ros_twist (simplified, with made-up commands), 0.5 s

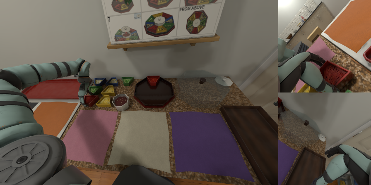R 480 -269 975, 0 0 -100, 100 0 0, 81, tips 13 -10 103, 18 89 104, 3 89 105. L 363 519 835, 0 0 -100, 94 35 0, 73, tips 12 3 105, 18 -82 106, 3 -82 105. Base. Head 26 36. Camera 198 39 1265, 57 35 -74, 42 -90 -11

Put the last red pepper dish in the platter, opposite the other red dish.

right_twist: {linear: {x: 0.000, y: 0.000, z: 0.000}, angular: {x: 0.00, y: 0.00, z: 0.00}}
right_gripper: {position: 0.081}
right_thumb: {thumb_x: 0.000, thumb_y: 0.000, thumb_z: 0.000}
right_index: {index_x: 0.000, index_y: 0.000, index_z: 0.000}
right_middle: {middle_x: 0.000, middle_y: 0.000, middle_z: 0.000}
left_twist: {linear: {x: 0.000, y: 0.000, z: 0.000}, angular: {x: 0.00, y: 0.00, z: 0.00}}
left_gripper: {position: 0.066}
left_thumb: {thumb_x: 0.000, thumb_y: -0.005, thumb_z: 0.001}
left_index: {index_x: 0.000, index_y: 0.012, index_z: 0.000}
left_middle: {middle_x: 0.000, middle_y: 0.006, middle_z: 0.000}
cmd_vel: {linear: {x: 0.000, y: 0.000}, angular: {z: 0.000}}
head: {pan: 0.00, tilt: 0.00}
